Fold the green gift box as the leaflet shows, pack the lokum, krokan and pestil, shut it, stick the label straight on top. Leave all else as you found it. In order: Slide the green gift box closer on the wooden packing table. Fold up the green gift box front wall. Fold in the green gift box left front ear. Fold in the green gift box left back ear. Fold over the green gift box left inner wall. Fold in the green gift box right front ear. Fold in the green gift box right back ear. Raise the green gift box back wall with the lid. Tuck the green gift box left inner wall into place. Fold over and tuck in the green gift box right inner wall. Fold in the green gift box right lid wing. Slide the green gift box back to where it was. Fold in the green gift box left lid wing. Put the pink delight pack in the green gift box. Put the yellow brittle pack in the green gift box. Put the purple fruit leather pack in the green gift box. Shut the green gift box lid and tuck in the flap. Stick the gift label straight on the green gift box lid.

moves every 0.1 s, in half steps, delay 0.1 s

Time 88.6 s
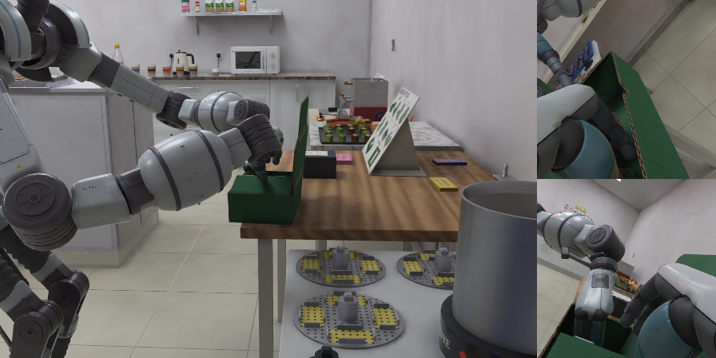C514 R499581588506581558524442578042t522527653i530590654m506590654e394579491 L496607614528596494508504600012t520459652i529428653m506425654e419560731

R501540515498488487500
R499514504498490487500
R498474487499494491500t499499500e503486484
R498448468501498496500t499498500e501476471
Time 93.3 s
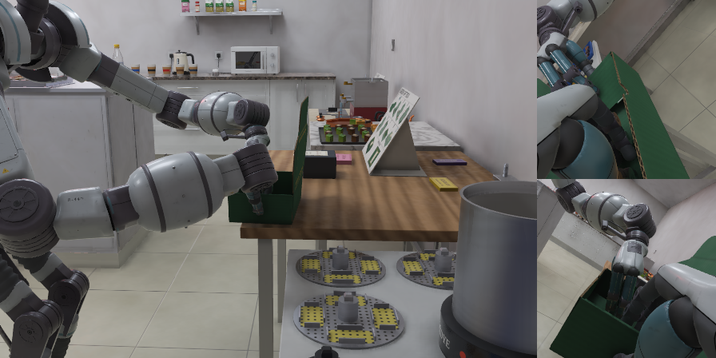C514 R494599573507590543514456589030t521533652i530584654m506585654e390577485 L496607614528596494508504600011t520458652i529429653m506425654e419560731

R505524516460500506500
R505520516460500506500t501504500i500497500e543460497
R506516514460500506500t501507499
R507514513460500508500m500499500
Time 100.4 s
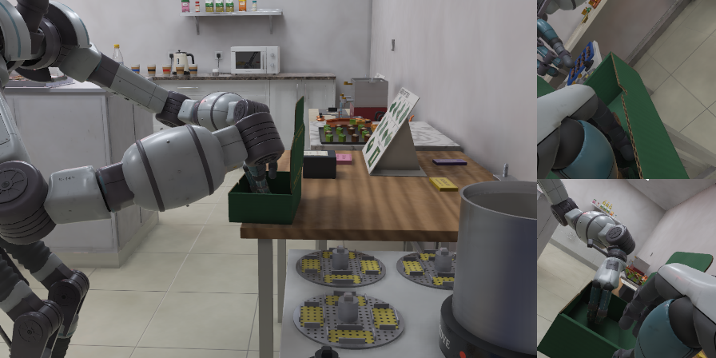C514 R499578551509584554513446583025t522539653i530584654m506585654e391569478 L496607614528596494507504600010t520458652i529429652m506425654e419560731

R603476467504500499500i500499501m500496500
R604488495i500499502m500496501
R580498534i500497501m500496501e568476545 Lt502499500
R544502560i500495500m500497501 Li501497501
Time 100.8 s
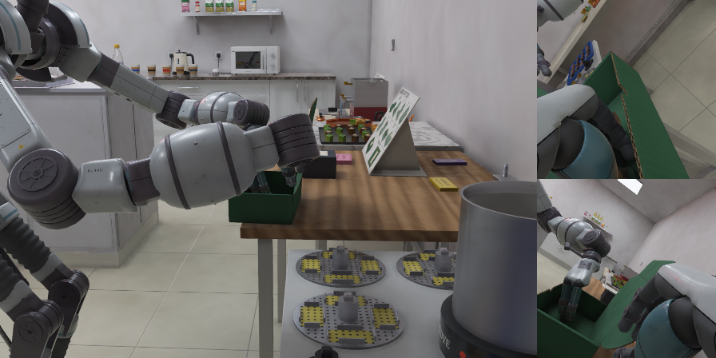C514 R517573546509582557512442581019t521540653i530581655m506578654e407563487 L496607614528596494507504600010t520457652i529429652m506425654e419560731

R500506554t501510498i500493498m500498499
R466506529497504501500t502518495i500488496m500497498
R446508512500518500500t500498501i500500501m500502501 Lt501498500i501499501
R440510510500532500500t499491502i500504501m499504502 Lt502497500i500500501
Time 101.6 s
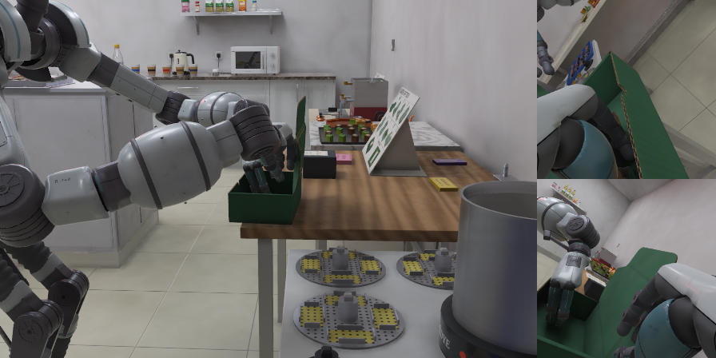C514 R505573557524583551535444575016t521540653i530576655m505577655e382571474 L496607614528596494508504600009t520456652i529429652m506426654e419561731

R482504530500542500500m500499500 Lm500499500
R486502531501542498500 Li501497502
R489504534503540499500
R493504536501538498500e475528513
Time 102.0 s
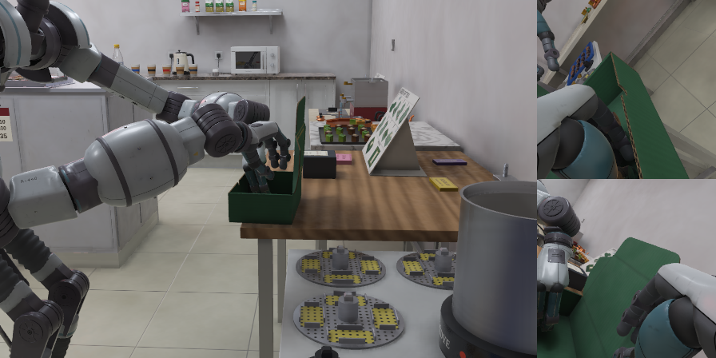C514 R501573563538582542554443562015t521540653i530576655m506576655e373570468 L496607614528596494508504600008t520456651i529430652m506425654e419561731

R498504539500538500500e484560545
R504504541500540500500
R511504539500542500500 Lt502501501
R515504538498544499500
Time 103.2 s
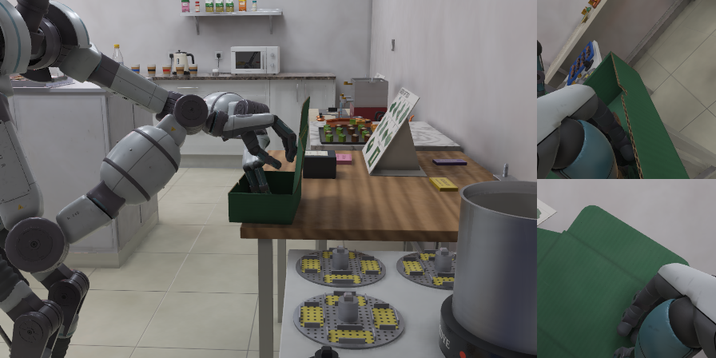C514 R509571580558582503582442503015t521540653i530576655m506575654e377607525 L496607614528596494507504600008t520455652i529430652m506425654e419561731

R542514499m500502500 Lt501503501i501496502
R532512498 Lt501502501i501497502m500501500
R521510498 Lt501500500
R517510499
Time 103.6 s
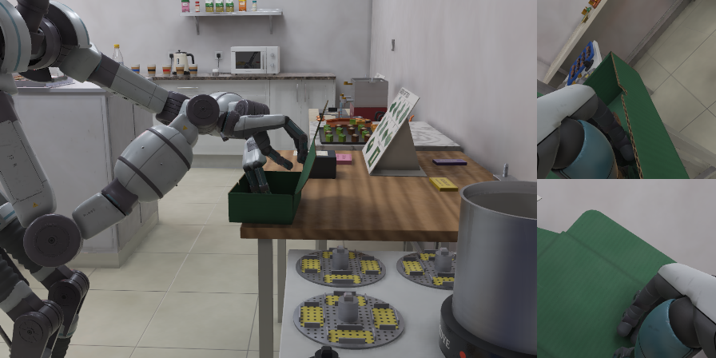C514 R516573580558582499582442499014t521540653i530576655m506574653e382607531 L496607614528596494507504600008t520456652i529430652m506425654e419561731

R513508500m500504501 Lt501501500
R513508500m500505502
Lt501501501
R508508501
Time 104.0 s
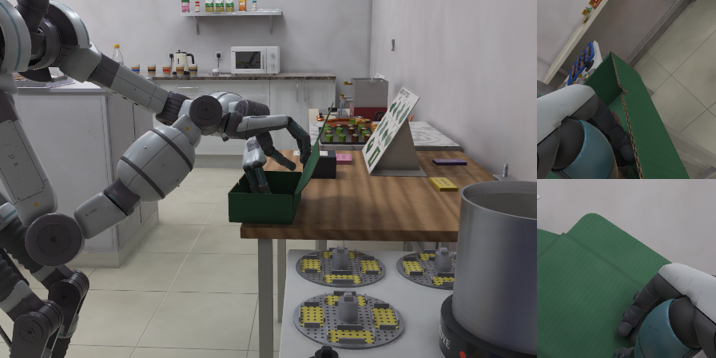C514 R517573580558582499582442499015t521540653i530576655m506575654e382607531 L496607614528596494508504600008t520456651i529430652m506425654e419561731

R504506501m500505501
R499506502m500504501
R484504503m500504501 Lt501502501
R464504508 Lt501503501i501496502m500499501
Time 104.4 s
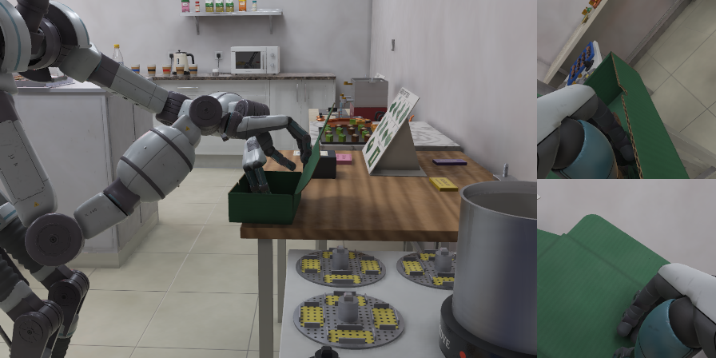C514 R516573580558582499582442499016t521540653i530576655m506577654e381607531 L496607614528596494507504600008t520455652i529430652m506425654e419561731

R440504510m500502501e458516493 Li501495502
R420502513m500500501e446518491 Lt501504501
R412506508m500498500e437520488
R413508502m500497499
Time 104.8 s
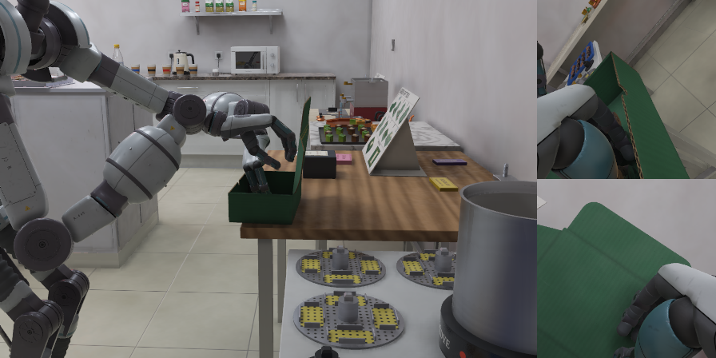C514 R502572582558581499581442499017t521540653i530576655m506580656e371611530 L496607614528596494507504600008t520455652i529430652m506424655e419560731

R434510496m500497499
R459508497
R484508497
hold
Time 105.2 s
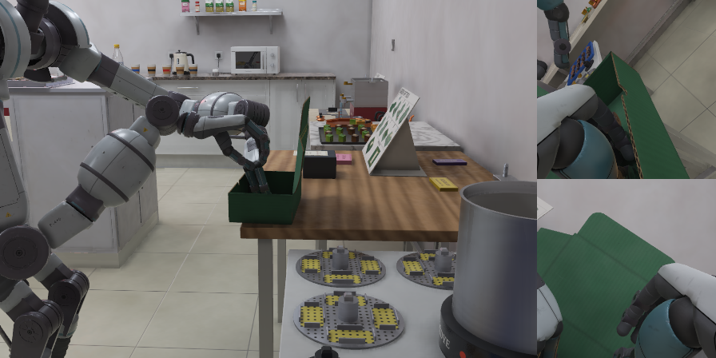C514 R489573582558582499582442499015t521540653i530576655m506576655e362613528 L496607614528596494507504600008t520455652i529430652m506424655e419561731

R504506499
hold
hold
R509504492500494500500
R510504482500486500500
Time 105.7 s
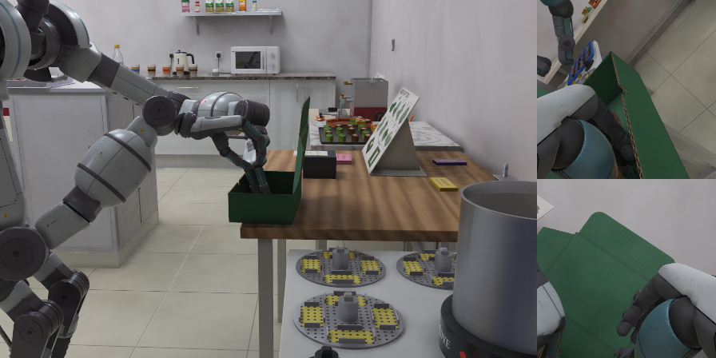C514 R489573582557582499582442499015t521540653i530576655m506576655e362613527 L496607614528596494507504600008t520455652i529430652m506424655e419561731

R513506466499476502500
R512506456501466503500
R514506448502460501500
R515506446502460501500
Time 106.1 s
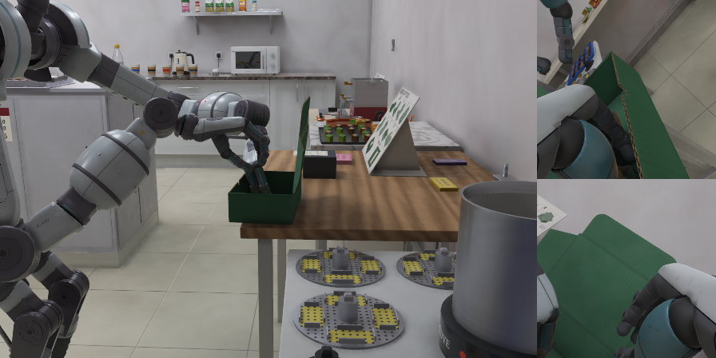C514 R490573577557582507581443512015t521540653i530576655m506576655e362608513 L496607614528596494508504600008t520455652i529430652m506424655e419561731

R516504444502460501500
R515504446501458503500
R518504445501458503500
R517506447501458503500
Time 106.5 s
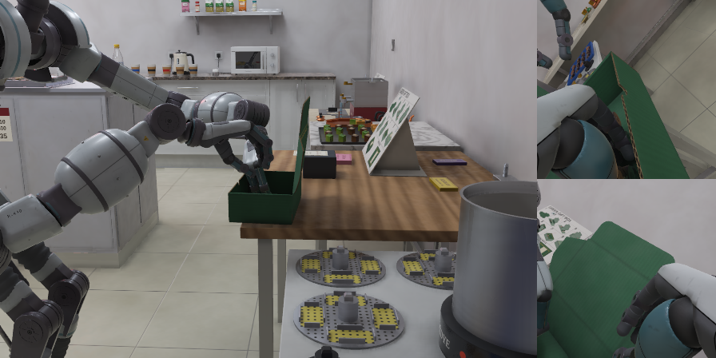C514 R492573566552582523574443536015t521540653i530576655m506576655e361585478 L496607614528596494507504600008t520455652i529430652m506424655e419561731

R516506450504462501500
R514504454504466501500
R516504457501468503500
R518504455501468503500e514454475
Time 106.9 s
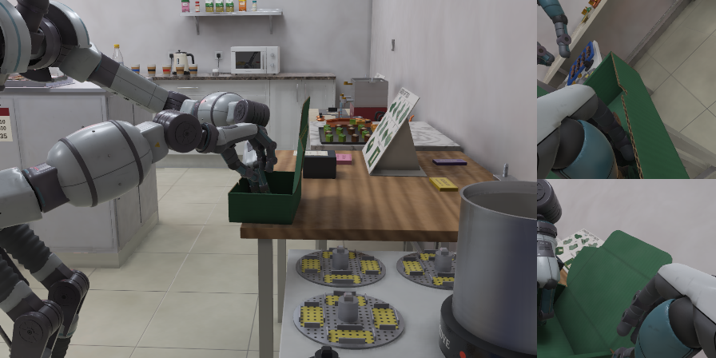C514 R494574557544582536562443553015t521540653i530576655m506576655e363563459 L496607614528596494507504600008t520455652i529430652m506424655e419561731

R518506457501468503500e515500505
R520508458501464503500
R526504458502460501500
R536502459502458501500
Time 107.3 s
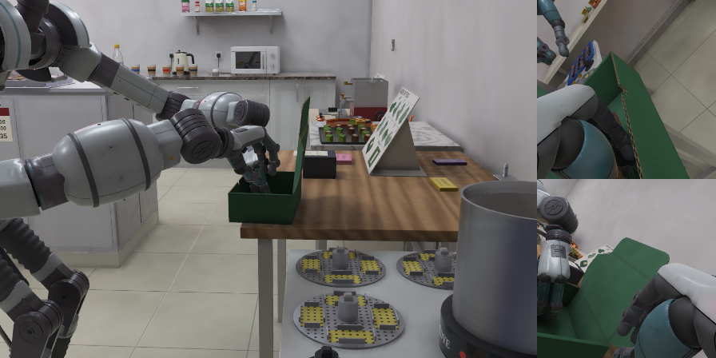C514 R496574549534582545549443566015t521540653i530576655m506576655e367564462 L496607614528596494507504600008t520455652i529430652m506424655e419561731

R545504464501460503500
R556504468499460502500
R567506473499460502500
R582506480497462503500
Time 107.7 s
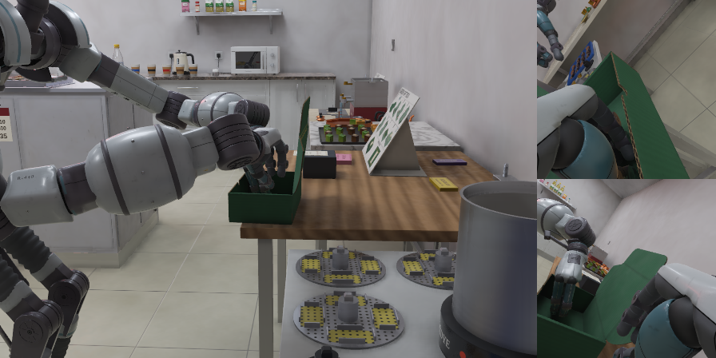C514 R503573542521581554528442576015t521540653i530576655m506576655e385566472 L496607614528596494507504600008t520456652i529430652m506424655e419561731

R595506490497468503500
R601504513497478503500e626458573
R594506540e602464568 Lt501503501
R570506564e565482554
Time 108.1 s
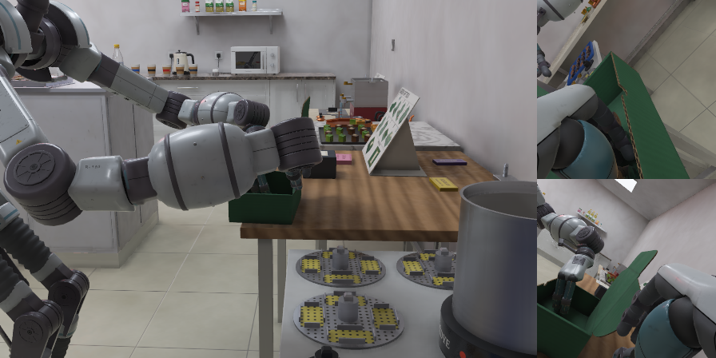C514 R518573540510581558514441580015t521540653i530576655m506576655e405561483 L496607614528596494507504600008t520456652i529430652m506424655e419561731

R539506575e532500537
R501504551
R472502514
R457502491
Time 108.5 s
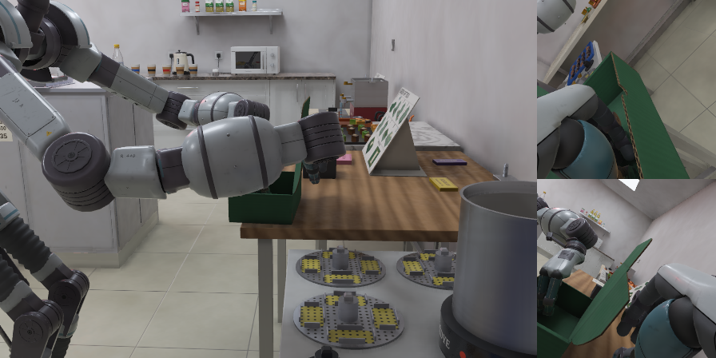C514 R525573553509582556513443581015t521540653i530576655m506576655e411561489 L496607614528596494508504600008t520455652i529429652m506424655e419561731

R452502493500502500500
R449504503500514500500
R442506511500530500500e398528436
R446506517502540501500i500500499
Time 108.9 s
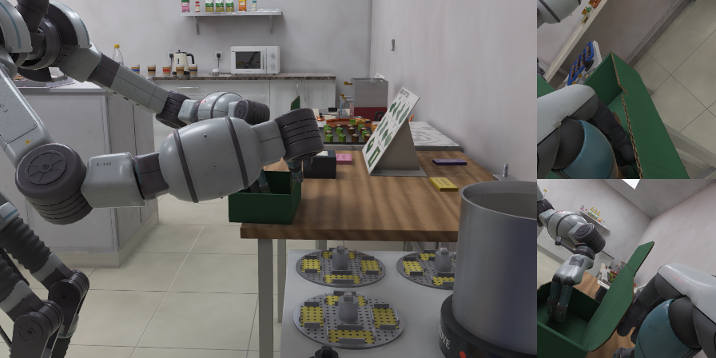C514 R514573552513583555518444581015t521540653i530576655m506576655e397565479 L496607614528596494508504600008t520455652i529430652m506424655e419561731

R458502520502542501500
R471504524502540501500i500501500
R476504528500540500500
R482506532500540500500i500503501
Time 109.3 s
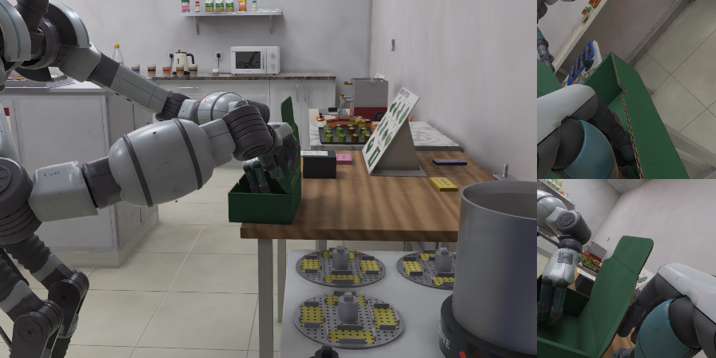C514 R506572555528583549540444572015t521540653i530574654m506576655e380567469 L496607614528596494507504600009t520456652i529430652m506424655e419560731

R485504535501542498500
R490502537501540498500i500504501
R492502537501536498500
R497502541500536500500i501505501e485556533
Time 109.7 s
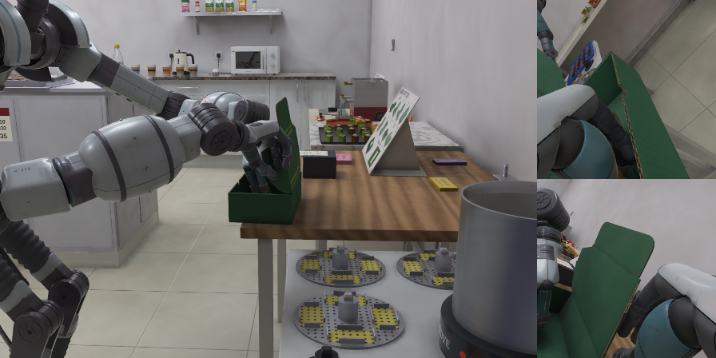C514 R503572561540582540558443558014t521540653i529574654m506576655e373565465 L496607614528596494507504600009t520456652i529430652m506424655e419560731

R503502543500538500500e488604578
R509502545500540500500i501505501e494622605
R514502542499542497500e501614616
R516506541498542499500i501504501e508602622
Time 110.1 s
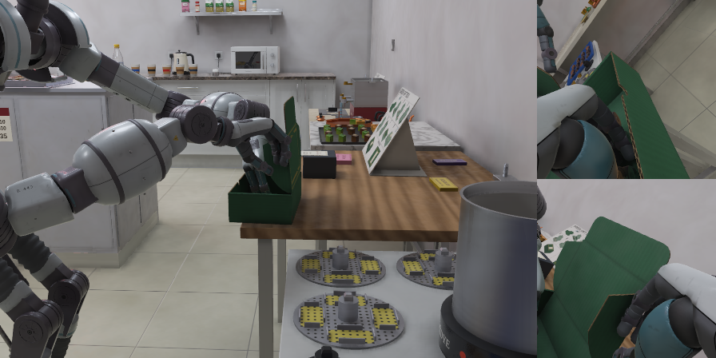C514 R502571568549582529571443541015t521540653i530576654m506576655e371585482 L496607614528596494507504600009t520456652i529430652m506424655e419561731

R521508538498544499500
R526506536498544499500
R529508534498544499500
R532508531497542501500i500502501
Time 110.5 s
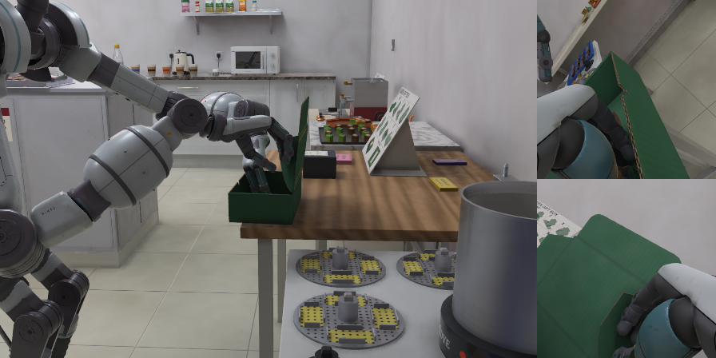C514 R505571574556582514579442519016t521540653i530577655m506576655e374601507 L496607614528596494507504600009t520456652i529430652m506424655e419560731

R535510528497542501500
R541510522497534501500i500501501
R548512513497520501500
R547512504i499500500m500501500
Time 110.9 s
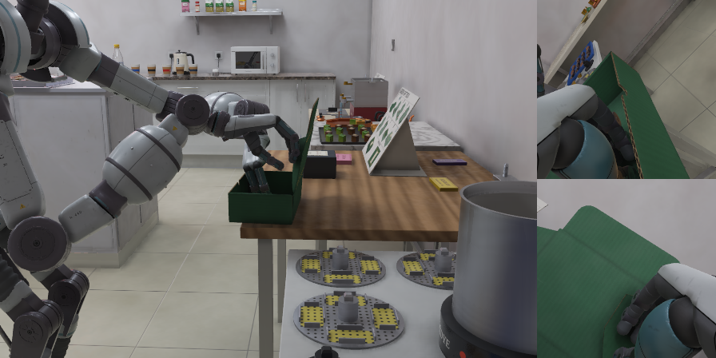C514 R511572578557582500582443499016t521540653i530578655m506575654e379607527 L496607614528596494507504600008t520455652i529430652m506424655e419561731

R539512498
R526510498m500502500
R520510498i500501500m500502500
R515510499
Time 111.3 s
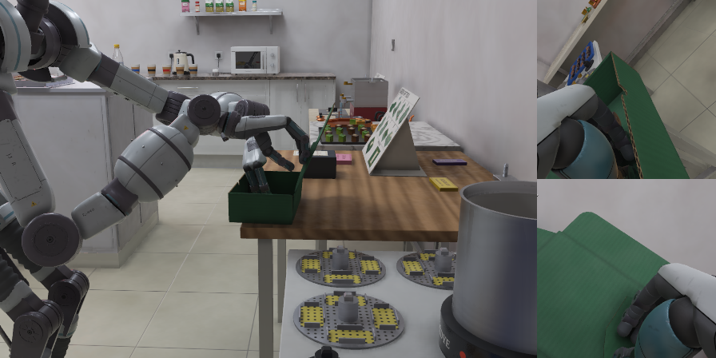C514 R516573578557582498582443498015t521540653i529575655m506576654e382606528 L496607614528596494507504600008t520455652i529430652m506424655e419561731

R513510498
hold
R511508499i501503501m500501501
R508508501
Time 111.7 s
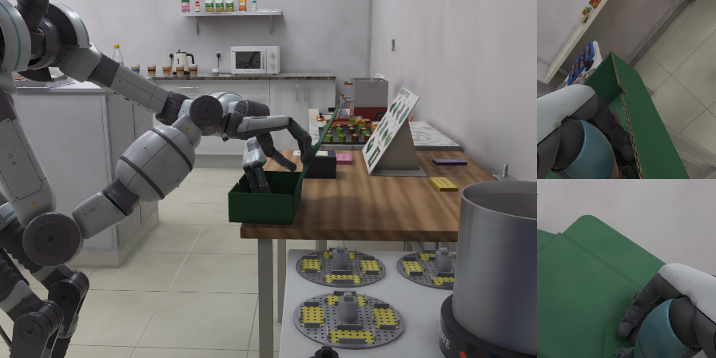C514 R517573578557582498582443498015t521540653i530575654m506577654e382606528 L496607614528596494507504600008t520455652i529430652m506424655e419561731

R506506500
R492506504e493502496
R475504507e481508494
R450504512i500503500e466514495
R427504512e451520497
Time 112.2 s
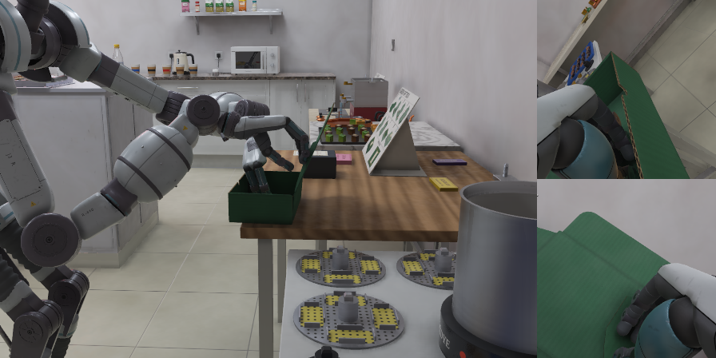C514 R513572579558582498582442498016t521540653i530577655m506577655e379607527 L496607614528596494508504600008t520455652i529430652m506424655e419560731

R415504511i499501500e439522495
R411506503i499500500m500499499e432522489
R425508499e439516487
R448510498i500498500m500499500e455512490
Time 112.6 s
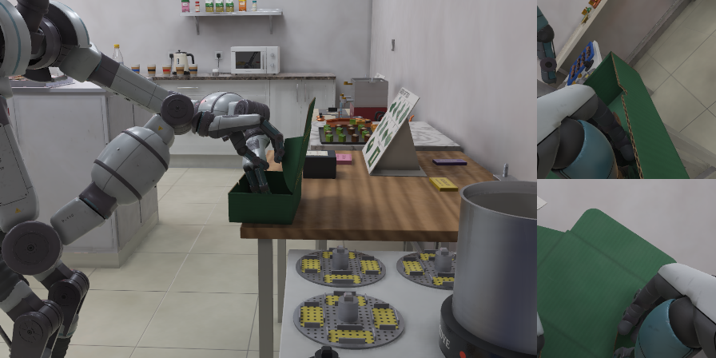C514 R495572580558582498582442498017t521540653i530578655m506577654e366611525 L496607614528596494508504600008t520455652i529430652m506424655e419561731

R473508498e475506494
R492508499e489504496
Re496500499
hold
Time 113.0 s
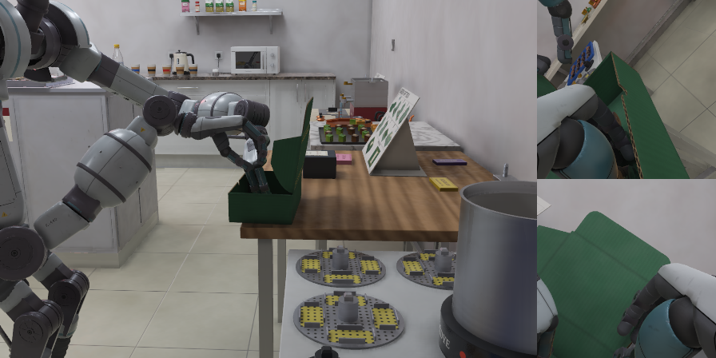C514 R489573580557582498582443498016t521540653i530577655m506576655e363612525 L496607614528596494507504600008t520455652i529430652m506424655e419560731

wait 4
R506506500
hold
hold
hold
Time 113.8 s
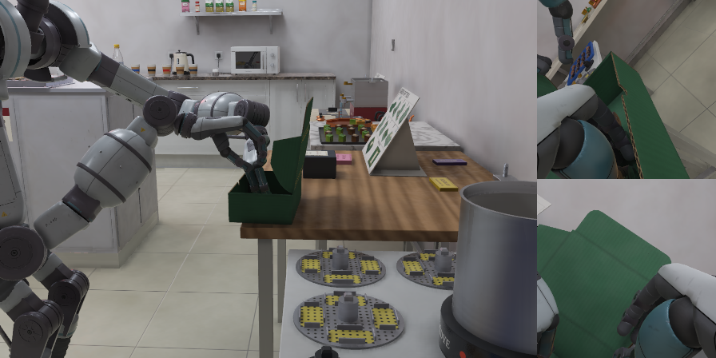C514 R489573579557582498582443498015t521540653i530577655m506576655e363612525 L496607614528596494507504600008t520455652i529430652m506424655e419560731

R506504500500500500500 L498528508
L493508508t501505501i501494502m500499499
L489474509499496504500t501506502i501493503m500498500
L485438508493488502500t501505501i501494502m500497500
L492412506485480501500i500497501
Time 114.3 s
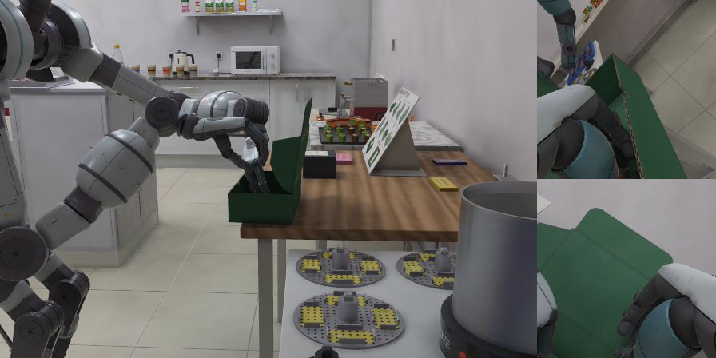C514 R491574580557582498582443498015t521540653i530577655m506576655e363612525 L495601615526596493504506600018t521461653i530423655m506423654e418559734

R497500501 L496414507480474504500
R501504503497496503500 L506420514475474507500e478484535
R506508506494488505500 L511424526472482508500
R511510512491480510500 L513442546475500511500
